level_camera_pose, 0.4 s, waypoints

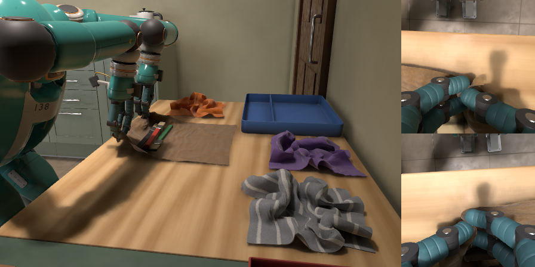R -208 269 803, -17 98 3, 17 0 98, 0, tips 0 -4 141, 12 5 144, -12 7 145. L -172 268 996, -16 99 3, 18 0 98, 0, tips 0 2 140, 12 -7 144, -12 -6 145. Base. Camera 318, 0 32 95, 100 1 0
R448567451483598503517500598000t500500500i500500500m500500500 L457567499484599503518500598000t500500500i500500500m500500500 B500500500

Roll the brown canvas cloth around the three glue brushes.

R448567451481598504518500598000t500521487i500482490m500479489 L457567499481598503518500598000t500481488i500521489m500520489
